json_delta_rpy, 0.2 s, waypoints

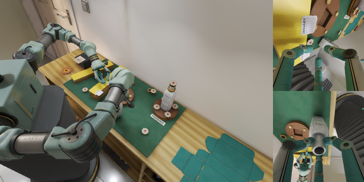R 495 -2 242, -13 28 -95, -99 -9 10, 23, tips 0 -19 145, 17 11 146, -17 11 146. L 427 268 135, 33 -68 -66, 91 4 41, 30, tips 0 23 147, 20 -12 147, -20 -11 147. Base. Camera 492 -510 898, 14 65 -75, 99 -16 4

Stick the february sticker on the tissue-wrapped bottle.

{"right": {"position": {"x": -19.0, "y": 40.3, "z": 7.0}, "rotation": {"roll": -9.8, "pitch": -4.5, "yaw": 0.4}, "grip": 0.06, "thumb": {"thumb_x": 2.0, "thumb_y": 17.3, "thumb_z": -9.0}, "index": {"index_x": -23.9, "index_y": -15.1, "index_z": -15.5}, "middle": {"middle_x": 25.8, "middle_y": -13.0, "middle_z": -16.6}}, "left": {"position": {"x": -11.3, "y": 63.0, "z": -0.7}, "rotation": {"roll": -0.6, "pitch": -1.7, "yaw": -1.7}, "thumb": {"thumb_x": 0.0, "thumb_y": -0.2, "thumb_z": 0.0}, "index": {"index_x": 0.7, "index_y": -0.1, "index_z": 0.1}, "middle": {"middle_x": 0.5, "middle_y": 0.4, "middle_z": 0.0}}, "base": {"forward": 0.1, "left": -0.1, "turn_left": 0.0}}
